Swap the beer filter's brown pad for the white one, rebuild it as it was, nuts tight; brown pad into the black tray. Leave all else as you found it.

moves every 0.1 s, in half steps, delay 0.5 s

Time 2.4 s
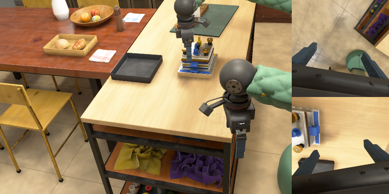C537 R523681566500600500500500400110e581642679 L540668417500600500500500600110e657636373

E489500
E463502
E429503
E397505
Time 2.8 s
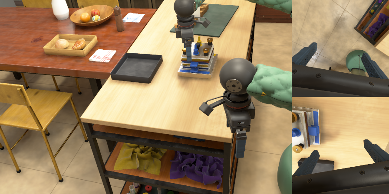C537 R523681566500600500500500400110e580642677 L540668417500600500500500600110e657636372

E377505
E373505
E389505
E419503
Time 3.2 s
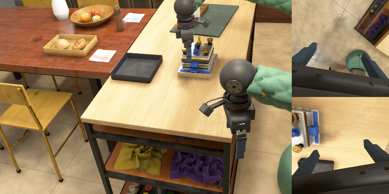C537 R523681566500600500500500400110e580642677 L540668417500600500500500600110e657636372

hold
hold
hold
hold
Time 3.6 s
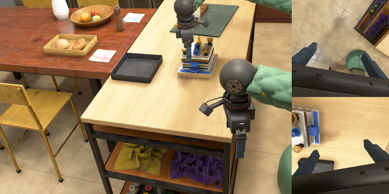C537 R523681566500600500500500400110e580642677 L540668417500600500500500600110e657636372

hold
hold
hold
R505496507500508500460
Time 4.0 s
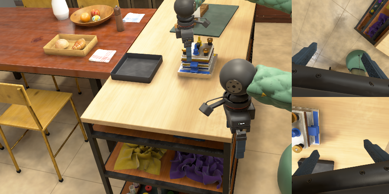C537 R523681566500600500500500400110e580642677 L540668417500600500500500600110e657636372

R509494511500518500460
R515494520500532500460
R523494527500546500460
R528496536500564500470
R533498542500578500500e523490534
R538502549500590500500e530486539
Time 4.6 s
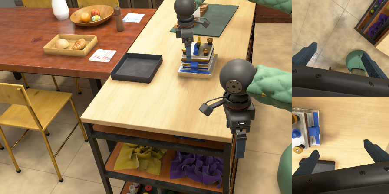C537 R523680567500600500493500400093e581642678 L540668417500600500500500600110e657636372

R541502550500592500500e531490541
R538504549500592500500e529492538
R537504547500592500500e532490539
R538506549500592500500e534492540
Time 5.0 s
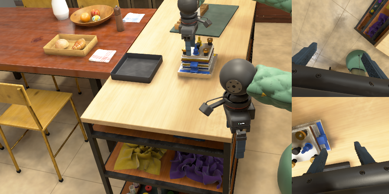C537 R529680573500600500451501413045e586640685 L540668417500600500500500600110e657636372

R538508549500592500500e534494540
R537510547500590500500e533496536
R536514543500586500500e529500533
R528516536500572500500e524500525
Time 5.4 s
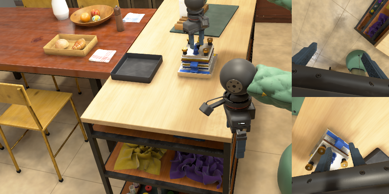C537 R536682583500600500407500463042e594636696 L540668417500600500500500600110e657636372

R521514528500558500500
R513512516500540500500
R508508509500524500500
R504504505500510500500
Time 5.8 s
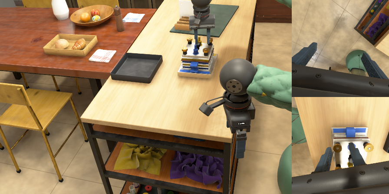C537 R544684593500600500404500528042e603635705 L540668417500600500500500600110e657636372

hold
hold
R503498501500500500500
hold
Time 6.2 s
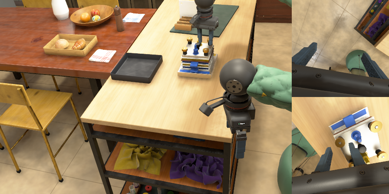C537 R547687597500600500417500556042e606634709 L540668417500600500500500600110e657637372

R503508501
R503518501
R503530501
R502538499
R502534499
R503522501e491506495
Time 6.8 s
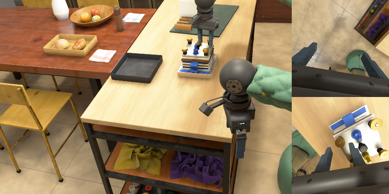C537 R547688597500600500418500558042e606635709 L540668417500600500500500600110e657636372

Re493500494
hold
R501498502
hold
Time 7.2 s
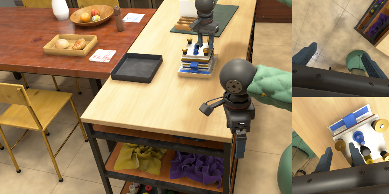C537 R547694597500600500418500558042e605637709 L540668417500600500500500600110e657636372

R501498502500500500460
R503498501500500500460
R503496501500500500460
R503496501500500500472
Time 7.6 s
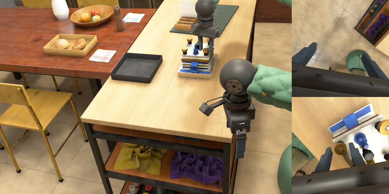C537 R547697597500600500418500558042e605638709 L540668417500600500500500600110e657636372

R503496501500494500500
R503496501498454501500
R503496501498412501500e488524497
R503496501500390500500
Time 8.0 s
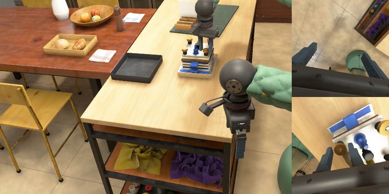C537 R547697597500600500418500558029e605638709 L540668417500600500500500600110e657636372

R503496501500384500500e488524497
R503498501500384500500
R503498501500388500500e488522497
R503498501500386500500
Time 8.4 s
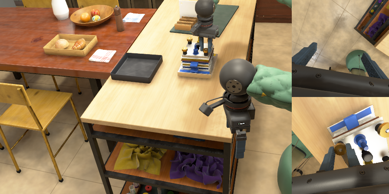C537 R547697597500600500408500539028e605640709 L540668417500600500500500600110e657636372

R501498502499394498500e488524497
R501498502499432498500
R501498502500472500500
hold
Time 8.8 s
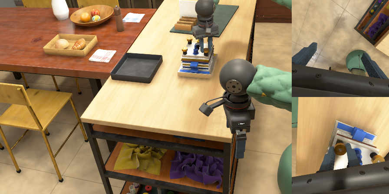C537 R547697597500600500409500458028e603644710 L540668417500600500500500600110e657636372

hold
R501498502500502500513
hold
hold
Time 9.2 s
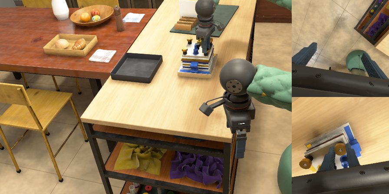C537 R547697597500600500449500414027e603647710 L540668417500600500500500600110e657636372

hold
R503496503
hold
R503496503
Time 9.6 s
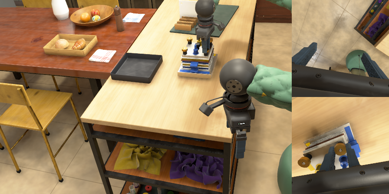C537 R547697597500600500451500413040e603647710 L540668417500600500500500600110e657636372

R505496507500504500500
R511494511500508500500
R521494504498510501500
R533496497498510501500
R538498501500508500500e506494504
R538496517502508499500e514494512
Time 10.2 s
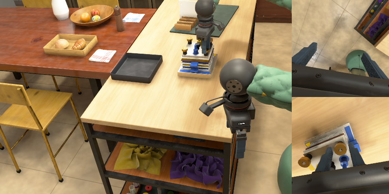C537 R547697597500600500450500413040e603647710 L540668417500600500500500600110e657636372

R529496531502510499500
R515498539502512499500
R496498536500510500500
R479498533500510500500
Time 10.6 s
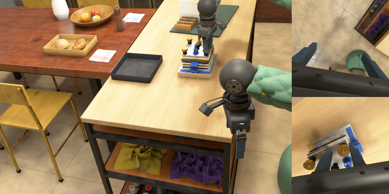C537 R551697596500600499445499417042e605646712 L540668417500600500500500600110e657636372

R470500526501512502500
R468500518503512501500
R467500503501510502500
R467500488501510502500
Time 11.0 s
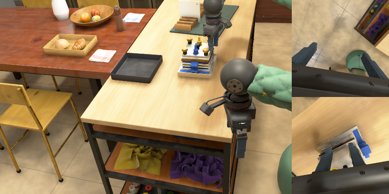C537 R557696602500600500440500420040e610647717 L540667417500600500500500600110e656636372

R475500472499510503500
R488500462498510501500
R508500462500508500500e473492472
R524500464499508498500e476492473
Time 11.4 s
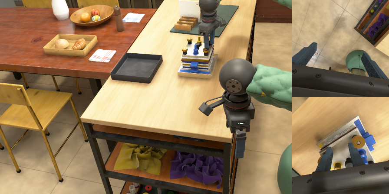C537 R551696607501600500434501425038e610648717 L540668417500600500500500600110e656636372

R535500470499508498500e484494483
R534498479498508501500
R536500493500508500500
R538498508499508498500
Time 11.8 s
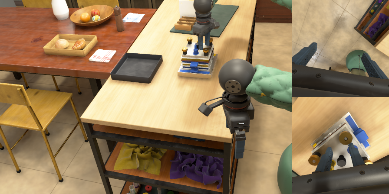C537 R545696602500600500428500431041e605646712 L540668417500600500500500600110e657637372

R534500523501510497500
R523500534502510499500
R505500537502510499500
R488500538500512500500
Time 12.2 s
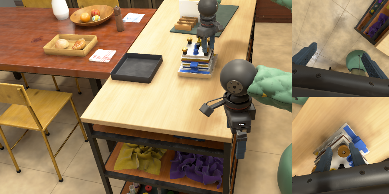C537 R551696595499600500424499435042e604644711 L540668416500600500500500600110e657636372

R477500532500512500500
R472500527502510499500
R469500513503510501500e490498491
R464502498501510502500e481492482
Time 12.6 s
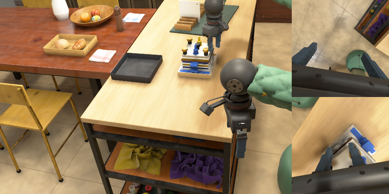C537 R558696599500600500420500440040e609646716 L540668417500600500500500600110e656636372

R468502481499510503500e471498473
R478502468498510501500e468498470
R494502461500508500500
R512500458500508500500
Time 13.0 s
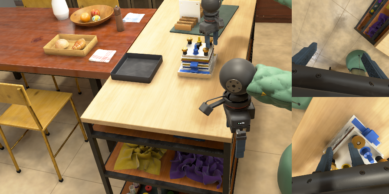C537 R554696605501600500416501446038e611646717 L540668417500600500500500600110e656636372

R525500461500508500500
R527498471498508501500
R532498484497508499500
R539498499499508498500
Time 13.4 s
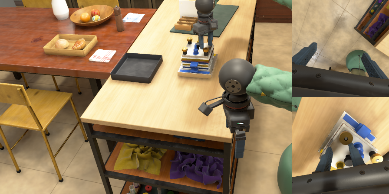C537 R547696602500600500412500453041e606644712 L540668417500600500500500600110e657636372

R539498514501510497500
R531498526502510499500
R514500533500510500500
R498500540500512500500
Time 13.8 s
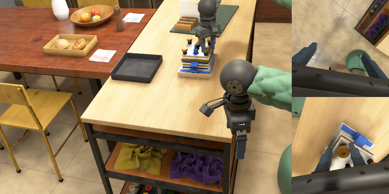C537 R551696594499600500409499458042e604643709 L540668416500600500500500600110e657636372

R485500541502512499500e515500515
R478500535502512499500e508500508
R473498523502512499500
R465500509501510502500
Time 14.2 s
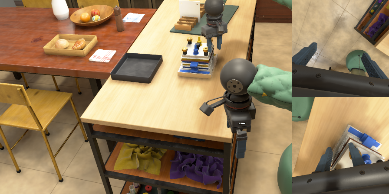C537 R558696596500600500407499463040e608644713 L540668417500600500500500600110e657636372

R464500492499510503500
R471500478499510503500
R487498464498508501500
R498498460500508500500
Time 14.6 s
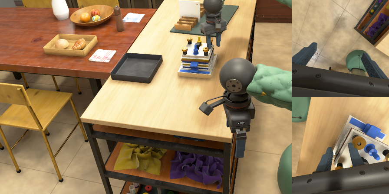C537 R556696603501600500404501471038e611644716 L540668417500600500500500600110e656636372

R501498471500508500500
R493498490498508501500
R492498501
hold
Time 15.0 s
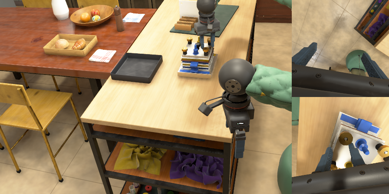C537 R548696602500600500402500479041e606643712 L540668417500600500500500600110e657636372

hold
hold
hold
hold
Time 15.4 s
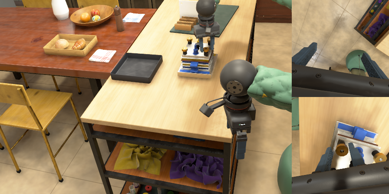C537 R547696596500600500401500485040e604643710 L540668416500600500500500600110e657636372

R503496503
hold
R503496503
hold
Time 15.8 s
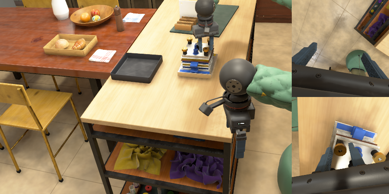C537 R547697596500600500401500485040e604643710 L540668417500600500500500600110e657636372

hold
hold
R501496502500500500460
hold
hold
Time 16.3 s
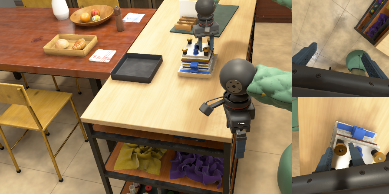C537 R547696597500600500401500485040e604643710 L540668417500600500500500600110e657636372

hold
R503498503500476500500e492502492
R503498503500432500500
R503496501500398500500e489516494
R503496501500386500500
R503494501500384500500
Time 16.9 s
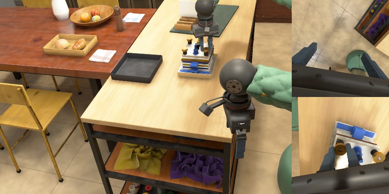C537 R547696597500600500401500485027e604643710 L540668417500600500500500600110e657636372

R503496503500386500500e486524493
R501496502500410500500
R501496502500454500500
hold
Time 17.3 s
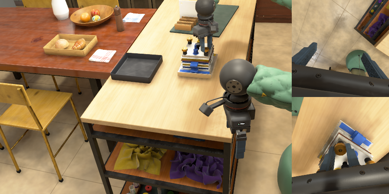C537 R547696597500600500423500437027e603645710 L540668417500600500500500600110e657636372

hold
hold
R503492503
R503486501
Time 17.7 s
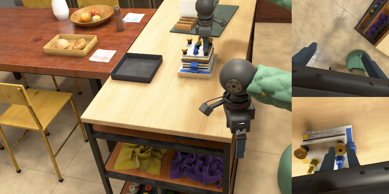C537 R547696597500600500482500402027e602648710 L540668417500600500500500600110e657636372

R504472500500504500500
R506466493500512500500
R515480470500530500500e483478475
R528510443500548500500
R533538425500562500500
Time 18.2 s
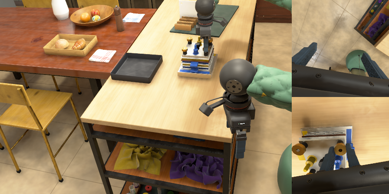C537 R547695597500600500484500401027e602648710 L540668417500600500500500600110e657636372

R534560422498568501500
R535574429498570501500e455510450
R533580434498572501500e455510445
R532584438500572500500e454514443
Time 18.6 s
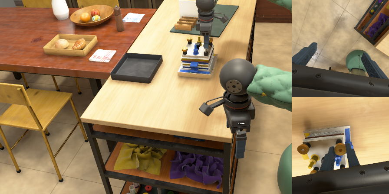C537 R548690594500600500473500404027e602645708 L540668417500600500500500600110e657636372

R527584445500568500500
R521582456498562501500
R515576470498554501500
R510552487498534501500
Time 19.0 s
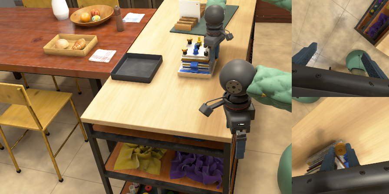C537 R556704576500600500427500432027e591644696 L540668417500600500500500600110e657636372

R504524498
R503510501
R503504501
hold
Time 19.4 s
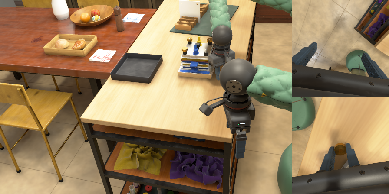C537 R560720566500600501405500468027e585648688 L540668417500600500500500600110e657636372

hold
hold
hold
R501498502
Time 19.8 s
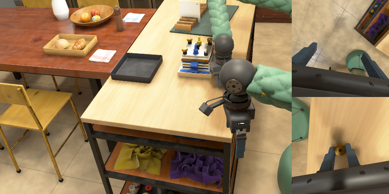C537 R561729564500600500402500482027e583652686 L540668417500600500500500600110e657636372

hold
hold
hold
hold
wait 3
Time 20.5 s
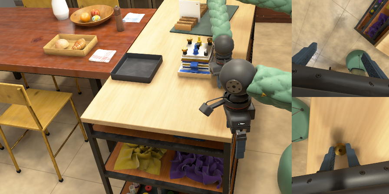C537 R561729564500600500402500482027e583652687 L540668417500600500500500600110e657636372

R503498501500500500515
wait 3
R501496502
R501492502
R501484502500502500500
R501466502500508500500
R501448506500518500500
R496422515500536500500
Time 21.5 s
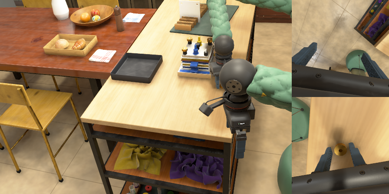C537 R561729564500600500402500482042e583652686 L540668417500600500500500600110e657636372

R491406525500550500500e523450514
R483400542500558500500
R479406557500560500500
R472414571500562500500
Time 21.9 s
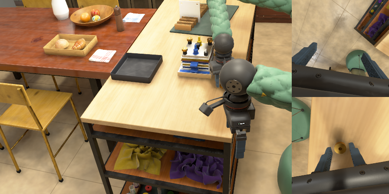C537 R561724564500600500401500486042e584649687 L540668417500600500500500600110e657636372

R465424580500562500500
R461434588500562500500e547478545
R460444595500562500500e547482543
R461454597503560501500e543488540
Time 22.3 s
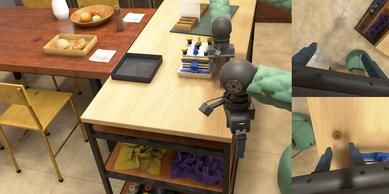C537 R559707569500600500402500518042e589640691 L540668417500600500500500600110e657636372

R457462603502562499500
R456472601500562500500
R455480604501562502500
R458490600501558502500e530508529
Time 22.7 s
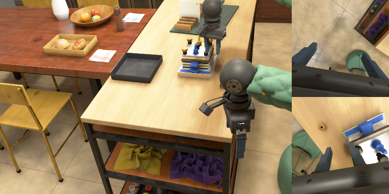C537 R550690588500600499423501564042e603633705 L540668417500600500500500600110e657636372

R460500595500556500500e525508524
R468510577500546500500
R476518556502536499500
R486520534503524501500
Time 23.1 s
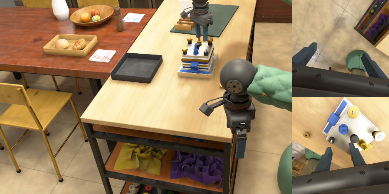C537 R541683609500600499460501591042e613634715 L540668417500600500500500600110e657636372

R494518516501514502500
hold
R503500503
hold
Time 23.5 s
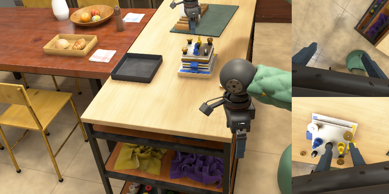C537 R534684625500600499493501600042e619635719 L540668417500600500500500600110e657637372

R503498501
R503500501
R503510501
R501520502
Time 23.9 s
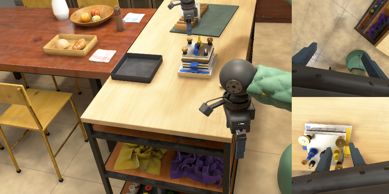C537 R531687630500600500506500600042e620637721 L540668417500600500500500600110e657637372

R501534502
R501540502
R503532501
R503520501e488504492
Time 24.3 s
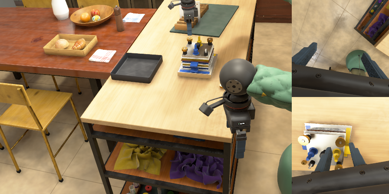C537 R532688630500600500505500600042e620638721 L540668417500600500500500600110e657637372

hold
hold
R503498503
hold
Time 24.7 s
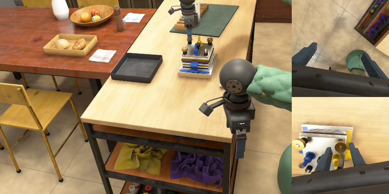C537 R531696630500600500505500600042e619641722 L540668417500600500500500600110e657637372

hold
hold
hold
hold
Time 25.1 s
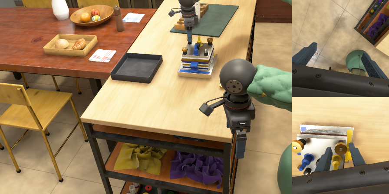C537 R531697630500600500505500600042e619640722 L540668417500600500500500600110e657637372

R502498504500500500460
R502498504500500500460
R503498501500500500460
R503498501500500500470
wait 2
R503498501500490500500
